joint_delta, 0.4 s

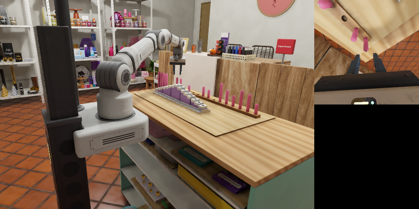R joints -34 66 34 6 63 -20, 727 469 133, 18 24 -95, -79 62 0, 34. Torso joints 536. Base. Camera -245 -820 409, 50 81 -31, 85 -52 1

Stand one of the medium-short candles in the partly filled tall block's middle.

R499538512501450499500 B500500500
